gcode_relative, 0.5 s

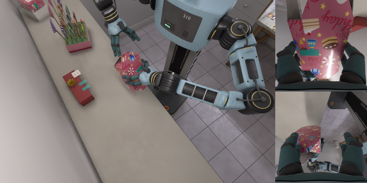R 335 -137 1108, -1 51 -86, -100 -1 1, 112, tips 19 -66 131, 19 66 131, -19 67 131, -19 -66 131. L 396 -32 1053, 0 -87 -50, 100 0 0, 112, tips 19 60 131, 19 -68 130, -19 -67 130, -19 61 131. Base. Camera 683 261 1680, -31 -30 -90, -67 75 -2

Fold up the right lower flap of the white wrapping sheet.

T1 G91 G1 X-0.1 Y-1.5 Z24.9
T2 G91 G1 X-0.3 Y0.2 Z0.1 A0.0 B0.0 C0.0 S96.5
T2 M100 (ring) 0.0 1.1 0.0
